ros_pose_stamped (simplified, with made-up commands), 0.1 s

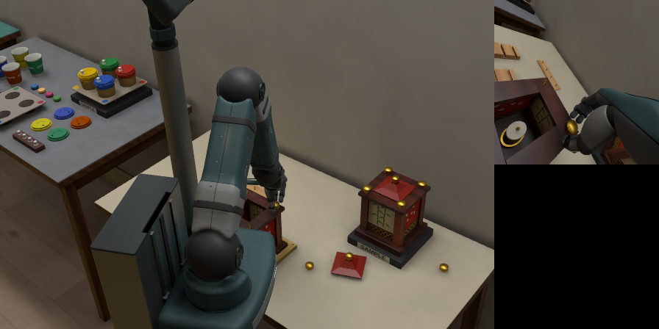R 53 510 187, -3 0 -100, 5 100 0, 34, tips 15 22 124, 24 71 125, 6 71 126. Base. Camera 430 -855 1361, -26 77 -59, 96 27 -7
pose: {position: {x: 0.0535, y: 0.5099, z: 0.1865}, orientation: {x: -0.026, y: -1.000, z: -0.001, w: 0.013}}
gripper: {position: 0.0339}
thumb: {thumb_x: 0.0151, thumb_y: 0.0222, thumb_z: 0.1244}
index: {index_x: 0.0237, index_y: 0.0707, index_z: 0.1252}
middle: {middle_x: 0.0059, middle_y: 0.0714, middle_z: 0.1256}
base: {forward: 0.0000, left: 0.0000, turn_left: 0.000}

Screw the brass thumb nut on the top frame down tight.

pose: {position: {x: 0.0526, y: 0.5101, z: 0.1864}, orientation: {x: 0.078, y: -0.995, z: -0.004, w: -0.058}}
gripper: {position: 0.0342}
thumb: {thumb_x: 0.0152, thumb_y: 0.0223, thumb_z: 0.1244}
index: {index_x: 0.0237, index_y: 0.0706, index_z: 0.1252}
